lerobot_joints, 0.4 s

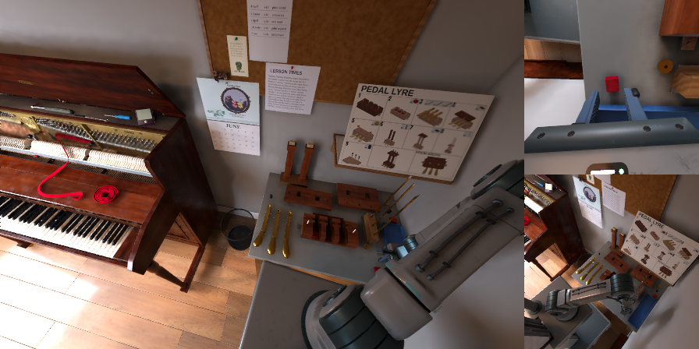R joints 40 56 -2 121 27 3 11, 349 -262 70, -1 0 -100, 98 18 0, 38. Torso joints 592. Base. Camera -2 172 920, 62 18 -76, 28 -96 0
{"j1.pos": 40.4, "j2.pos": 56.4, "j3.pos": -1.9, "j4.pos": 121.0, "j5.pos": 26.7, "j6.pos": 3.2, "j7.pos": 11.4, "grip.pos": 35, "t1.pos": 592.2, "forward.pos": 0.0, "left.pos": 0.0, "turn_left.pos": 0.0}

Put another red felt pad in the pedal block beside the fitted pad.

{"j1.pos": 41.8, "j2.pos": 62.4, "j3.pos": -0.4, "j4.pos": 117.5, "j5.pos": 26.7, "j6.pos": 0.4, "j7.pos": 11.3, "grip.pos": 35, "t1.pos": 592.2, "forward.pos": 0.0, "left.pos": 0.0, "turn_left.pos": 0.0}
